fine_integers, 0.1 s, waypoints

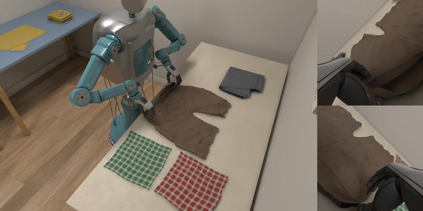R 306 -249 823, -1 0 -100, 100 0 -1, 42, tips 15 18 124, 21 75 126, 4 75 125. L 308 98 826, 0 0 -100, -100 0 0, 42, tips 15 -18 124, 21 -75 125, 4 -76 125. Base. Camera 833 -1048 1852, -35 62 -71, 87 49 0
30643,-24915,82277,-22191,-22150,137,4191,1522,1834,12446,2071,7522,12554,392,7529,12495,30829,9800,82556,22169,-22239,16,4169,1517,-1850,12421,2114,-7483,12531,399,-7555,12545,0,0,0

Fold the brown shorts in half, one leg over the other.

30693,-24918,82264,-22188,-22148,133,4197,1520,1795,12432,2059,7535,12565,455,7527,12480,30797,9772,82519,22170,-22239,11,4163,1519,-1761,12425,2115,-7538,12506,411,-7504,12510,-905,0,3
